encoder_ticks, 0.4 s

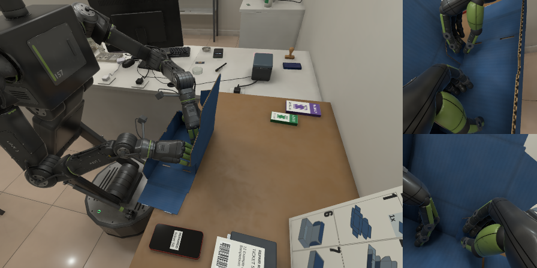R joints 5 11 -19 107 2 -38 33, 535 -92 46, 49 37 -79, 86 -7 50, 6, tips 15 36 125, 21 57 125, 4 58 125, -13 58 121, -27 59 109. L joints 45 23 -56 87 56 -62 -8, 502 18 17, -3 -2 -100, -55 84 0, 54, tips 15 -12 124, 21 -80 125, 4 -82 124, -13 -83 122, -27 -85 109. Torso joints 424. Base. Camera 708 -509 609, -20 67 -72, 97 24 -6
2109,2178,1830,3260,2075,1620,2420,6,15,36,125,21,57,125,4,58,125,-13,58,121,-27,59,109,2565,2308,1413,3043,2683,1342,1952,54,15,-12,124,21,-80,125,4,-82,124,-13,-83,122,-27,-85,109,424,0,0,2048

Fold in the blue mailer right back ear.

2067,2267,1858,3324,2165,1597,2428,9,14,36,125,21,57,125,3,62,127,-13,58,121,-27,59,109,2556,2306,1406,3028,2681,1344,1947,54,15,-14,124,21,-81,125,4,-82,125,-13,-83,122,-27,-85,109,423,0,0,2048
